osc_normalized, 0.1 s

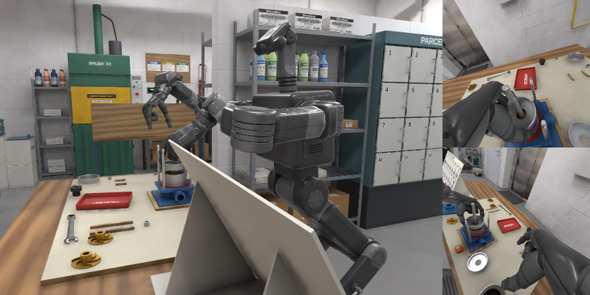R 438 -254 232, -17 30 -94, 86 50 0, 56, tips 15 -2 125, 14 95 125, 6 43 74, -10 40 66, -22 39 59. L 438 4 135, 10 -31 -94, -97 -24 -3, 48, tips 15 -2 125, 15 -87 126, 6 -45 63, -10 -43 56, -22 -42 51. Base. Camera 647 971 343, -35 -92 -16, -93 36 1

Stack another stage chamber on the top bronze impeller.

[0.000, 0.000, 0.000, 0.000, 0.000, 0.000, -0.18, 0.000, 0.000, 0.000, 0.000, 0.000, 0.000, 0.000, 0.000, 0.000, 0.000, 0.000, 0.000, 0.000, 0.000, 0.000, 0.002, -0.001, -0.022, 0.000, 0.000, 0.000, 0.31, 0.000, 0.000, 0.000, 0.000, 0.000, 0.000, 0.000, 0.000, 0.000, 0.000, 0.000, 0.000, 0.000, 0.000, 0.000, 0.000, 0.000, 0.000]
